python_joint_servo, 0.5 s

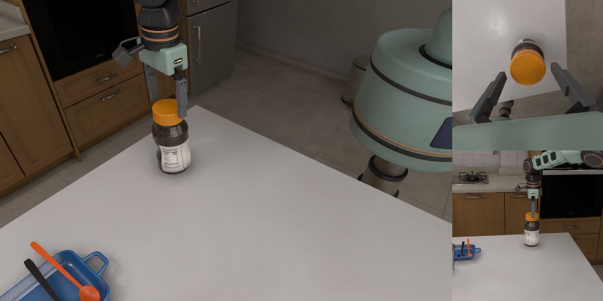R joints 61 68 -49 64 49 68 123, 108 -701 175, 0 0 -100, -77 -63 0, 80. Torso joints 304. Camera 657 -669 521, -74 13 -66, 14 99 3
arm.servo_j([1.067, 1.181, -0.860, 1.110, 0.860, 1.190, 2.139])
arm.gripper.move(0.080)
torso.move(0.304)

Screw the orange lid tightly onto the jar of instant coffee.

arm.servo_j([1.065, 1.100, -0.890, 1.078, 0.810, 1.287, 2.166])
